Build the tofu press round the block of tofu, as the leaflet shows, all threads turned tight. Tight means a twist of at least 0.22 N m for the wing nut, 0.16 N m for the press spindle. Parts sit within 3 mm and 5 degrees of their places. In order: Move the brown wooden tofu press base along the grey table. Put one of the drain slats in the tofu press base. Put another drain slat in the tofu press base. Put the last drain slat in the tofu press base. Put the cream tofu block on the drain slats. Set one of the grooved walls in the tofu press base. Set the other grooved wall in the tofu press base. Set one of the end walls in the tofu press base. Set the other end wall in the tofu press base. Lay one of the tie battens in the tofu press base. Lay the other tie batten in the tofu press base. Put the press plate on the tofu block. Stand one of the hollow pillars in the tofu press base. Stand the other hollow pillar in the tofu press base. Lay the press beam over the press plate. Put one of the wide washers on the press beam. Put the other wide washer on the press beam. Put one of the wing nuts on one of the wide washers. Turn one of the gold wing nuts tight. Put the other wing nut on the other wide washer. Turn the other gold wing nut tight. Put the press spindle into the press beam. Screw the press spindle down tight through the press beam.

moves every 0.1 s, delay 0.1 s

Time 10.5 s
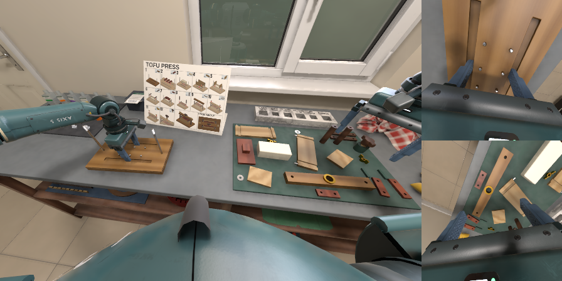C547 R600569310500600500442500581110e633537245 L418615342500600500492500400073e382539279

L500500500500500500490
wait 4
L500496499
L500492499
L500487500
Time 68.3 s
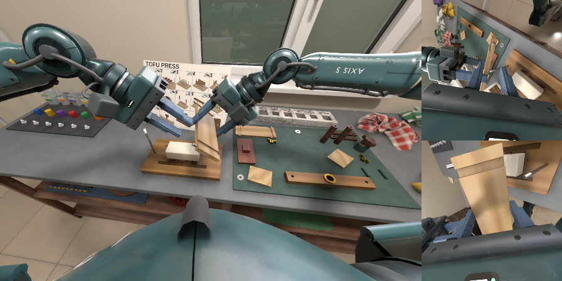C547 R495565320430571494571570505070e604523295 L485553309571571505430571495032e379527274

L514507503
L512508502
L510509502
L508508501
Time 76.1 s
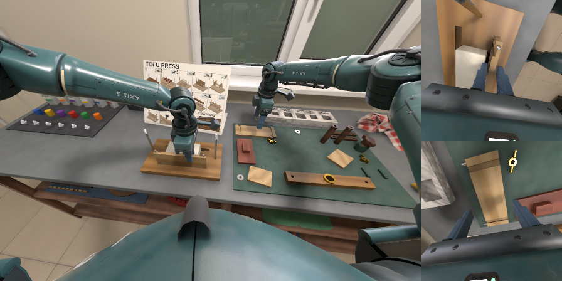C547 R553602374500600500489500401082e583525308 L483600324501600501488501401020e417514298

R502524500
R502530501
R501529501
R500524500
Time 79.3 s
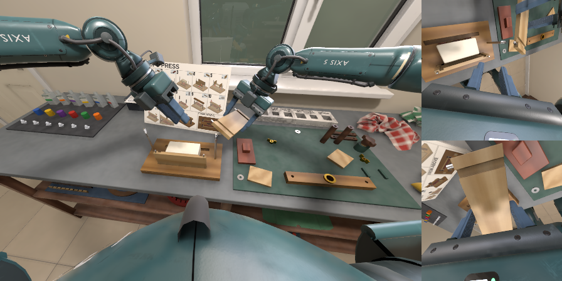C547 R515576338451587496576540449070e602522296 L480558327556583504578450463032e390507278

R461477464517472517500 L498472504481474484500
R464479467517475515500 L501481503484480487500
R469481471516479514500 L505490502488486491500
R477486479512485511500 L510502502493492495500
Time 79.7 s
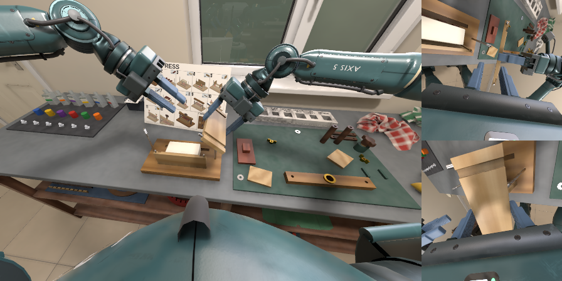C547 R499566324434575495575566494070e604525295 L480549329569572505572430502032e387508275

R485491486508490507500 L513510501
R493496493 L509509501
R498499498 L503503500500500500500
hold
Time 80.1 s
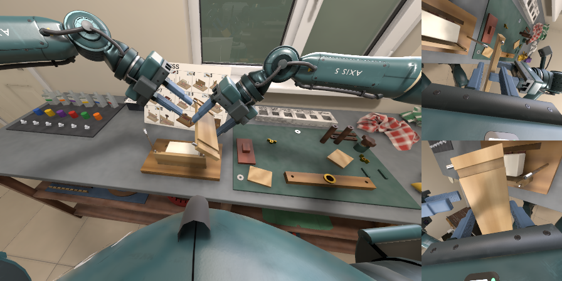C547 R495564320430571494571570505070e604526296 L484552329571571505571429505032e388509277

L500500500
L501501500
L507503501501500500500
L513505503
L515507503
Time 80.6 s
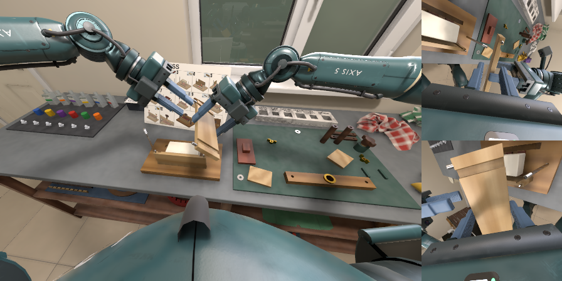C547 R495564320430571494571570505070e604526296 L485552329571571505570429505032e389509277

L513507502501500500500
L510508502
L508508501
hold
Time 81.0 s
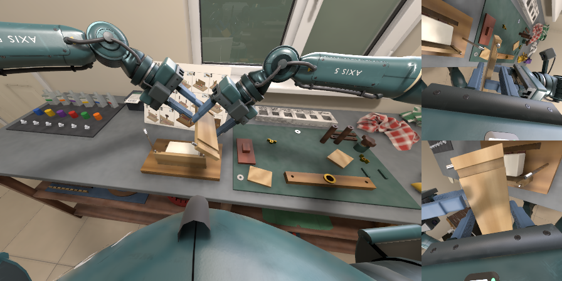C547 R495564320430571494571570505070e604526296 L491556330571571506570429504032e393509282

L501501500
hold
L501500500500500500468
hold
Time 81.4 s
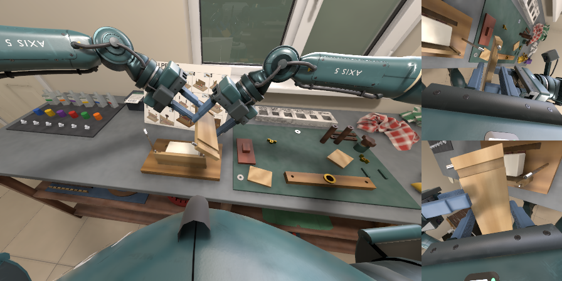C547 R495564320430571494571570505070e604526296 L492557330571570506570429504032e393509282

hold
hold
hold
hold
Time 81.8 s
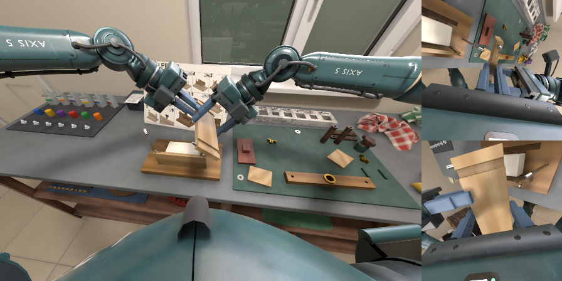C547 R495564320430571494571570505070e604526296 L492557330571571506571429504011e393509282

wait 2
R499500500500499500515
hold
R500500500500500500500
hold
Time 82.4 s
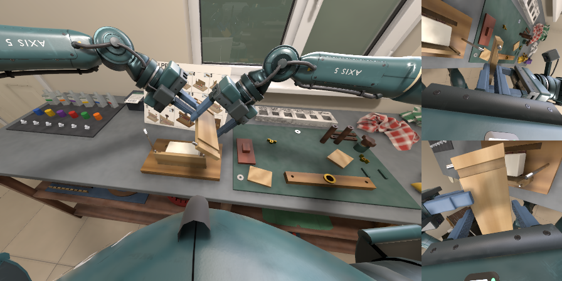C547 R494564320430571494571571505084e604526296 L492557330571571506570429504011e393509282

hold
hold
R508492501 L498503502505506504500
R517485501 L497506505510513508500
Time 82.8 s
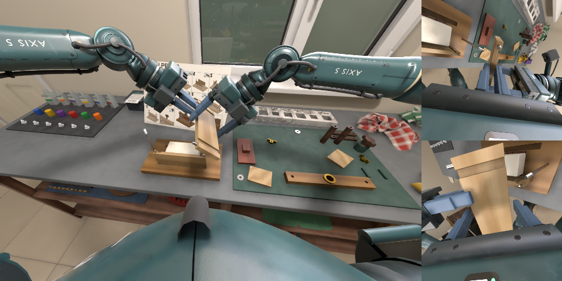C547 R495564320430571494571570505085e604526296 L492557330570571506571430502011e393509282

R523488500499501498500 L497509507514519512500
R526497500498502494511 L497512508517523515500e517494510
R531514498497505488500 L496512509518526516500e518494510
R536532496496507482500 L495512510517527516500e519496511
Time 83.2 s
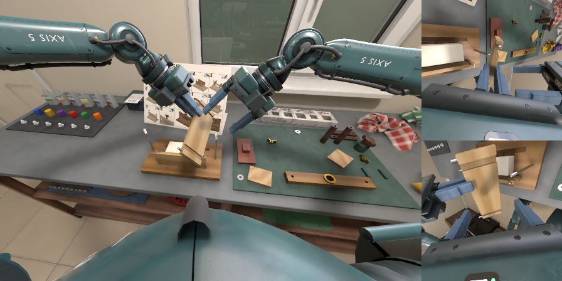C547 R508562320437577495577563500096e610524289 L490562334554584504577452458011e401507287

R541545494495510478500e507494491 L495512510515528515500e520498512
R545552494496512475500 L495512510513529515500
R547554494497512474500 L495511509511530515500
R546555494498512475500 L495511509509531515500
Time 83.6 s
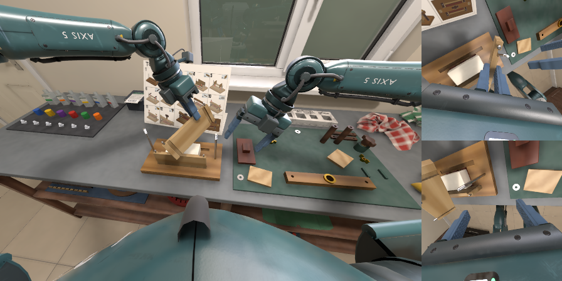C547 R525581318463593497592536485096e613523287 L488567338537593503561479424011e407507291

R541550495499512478500 L496513510508531515500
R536544495500511481500e497504504 L496517509507531515500
R527534496500508485500e497502505 L495521509504532515500
R518521498500504490500 L495523509503531514500
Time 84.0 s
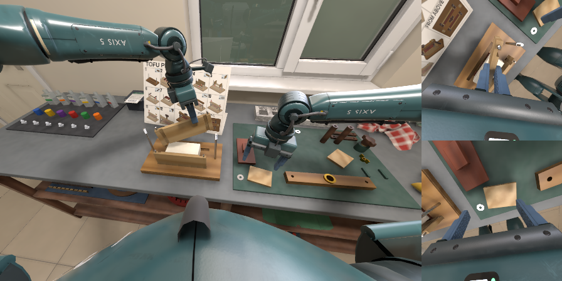C547 R542602315493600500595506468096e613525287 L487574342515599502521498402011e417508296

R509510499500502495500 L496525507501524511500
L497525504500516507500
L498523502500508503500
R499500500 L500519501501503501500
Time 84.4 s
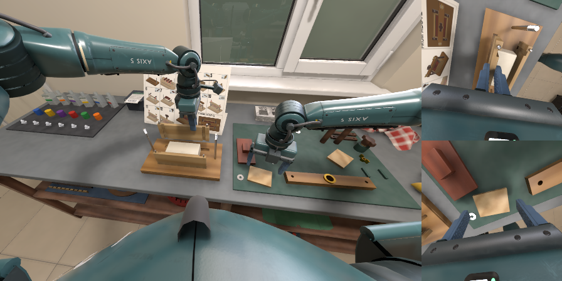C547 R546606315500600500594500465096e612526288 L485585345501600500489500401011e425514300

L500510500
hold
hold
hold
L501506500500499501500e505499501
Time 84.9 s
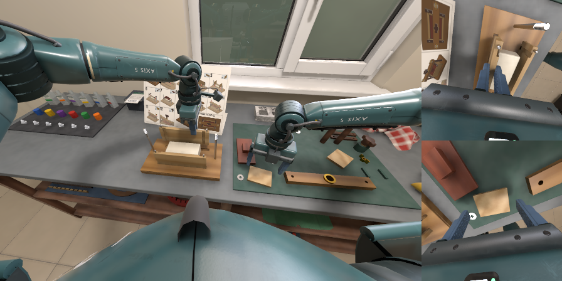C547 R545606315500600500594500466096e612526288 L485589345501600501487501401011e425516301

L501513500500499502500
L501514500500500503500
L500513501501500502500
L500511500501500501500
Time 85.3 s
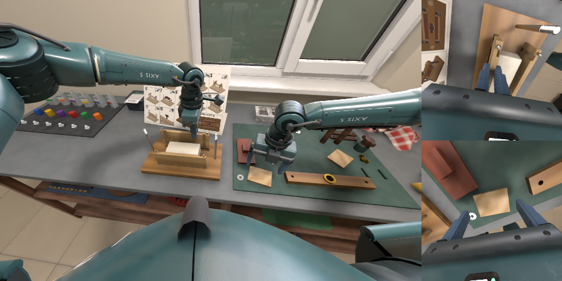C547 R545606315500600500594500466096e612526288 L485593345498600501488501401011e428517302

L500509500
L500507500
L500505500
hold
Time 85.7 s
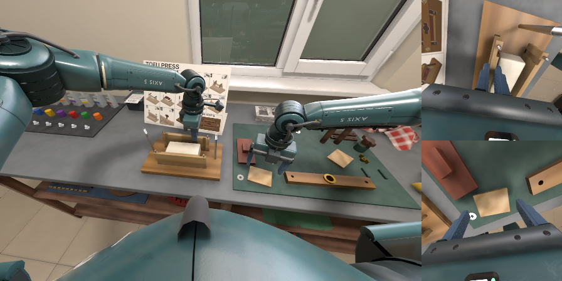C547 R545606315500600500594500466096e612526288 L485597345497600502488501401011e428519302

L501501500
L501501500
L501501500500500499500
L500501500500500498500
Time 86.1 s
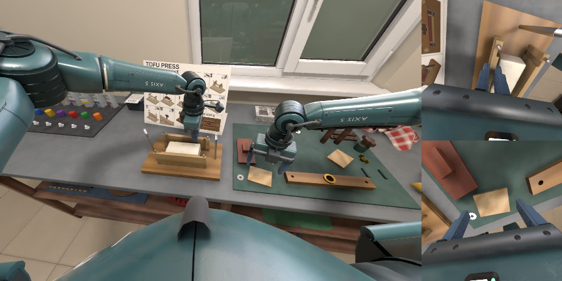C547 R545606315500600500594500466096e612526288 L486598345497600502488501401011e429520303

L499502500500500497500
L499502500
L499502500499500498500
L499502500
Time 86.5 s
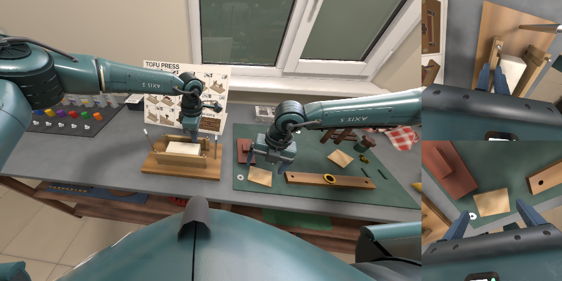C547 R545606315500600500594500466096e612526288 L485599345500600502488502401011e426521302

L500502500
hold
hold
L500501500500500500510
L500500500500500500509
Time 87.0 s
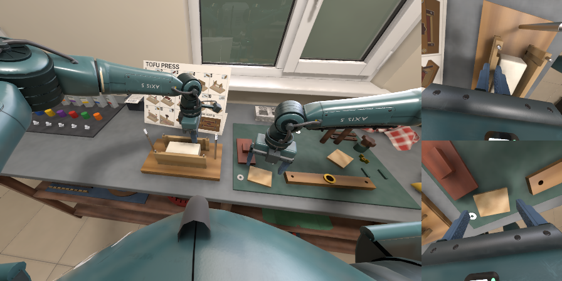C547 R545606315500600500594500466096e612526288 L485600345502600501488501401011e426521303

hold
hold
hold
hold
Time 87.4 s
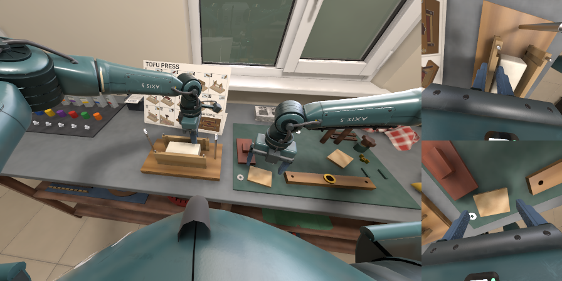C547 R545606315500600500594500466096e612526288 L485600345502600501488501401020e426521302

hold
hold
hold
hold
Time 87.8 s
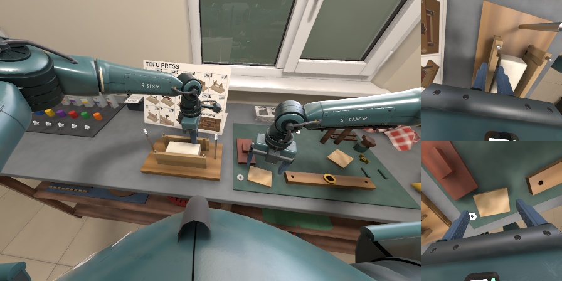C547 R545606315500600500594500466096e612526288 L485600345502600501488501401020e426521302

R500509500
R500518500
R500522500
R500521500
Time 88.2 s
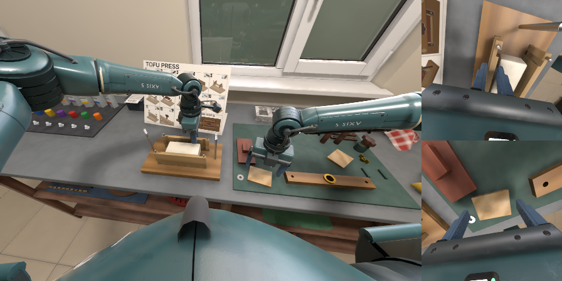C547 R545611315500600500594500466096e611528289 L485600345502600501488501401020e426521302

R500518500
R500513500
R500507500
hold
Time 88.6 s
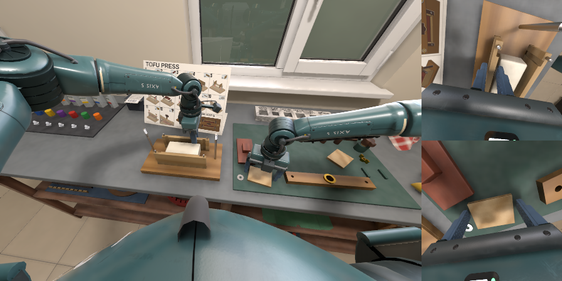C547 R545618315500600500594500466096e610532291 L485600345502600501488501401020e426521302

hold
R500500500501500500460
R500500500501500500460
R500500500500500500460
R500500500500500500460
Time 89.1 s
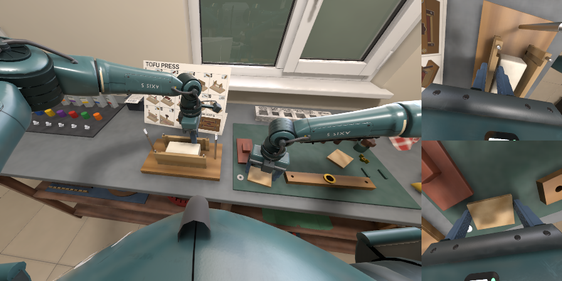C547 R545618315500600501594500466083e610532291 L485600345502600501488501401020e426521303

R500500500500500500490
R500500500500500500490
R500500500500500500490
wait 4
R499490500499501500500 L500489500500499500500
R495479500499503502500e501488497 L500476498500496499512
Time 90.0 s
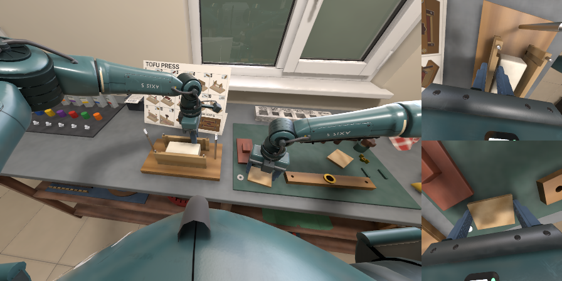C547 R545618315500600500594500466082e610532291 L485599345501600501488501401020e426521302

R484469502499510507500 L498468492500486494500
R473463502498518512500 L497465486499475489500
R463458503495524516500 L497464483497469485500e466480482
R456455504493527519500 L496466482495466484500e465482479
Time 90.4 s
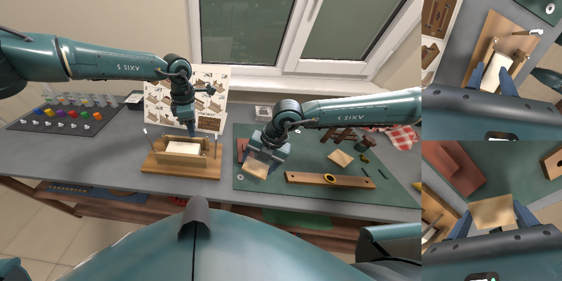C547 R537603315487599499584511447082e611527289 L484584341513599502515500401032e419514299

R453453505491529521500 L496467481492465484500
R453453504488529521500 L496467481490465483500
R454452505485528520500 L497467482489466483500
R454453505484526520500 L496467481486467483500
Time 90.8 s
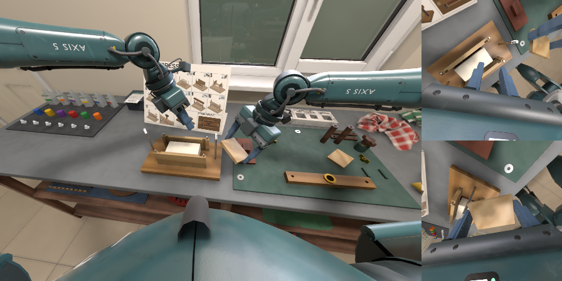C547 R516582318457590497548520414082e610524290 L482569333537593503561479424032e403508289

R458461505484523519500 L496468481484468483500
R464470504484519516500 L496469481482469483500e474496473
R474479502487514512500 L496470482481471484500
R483486502492509508500 L496473483481474485500
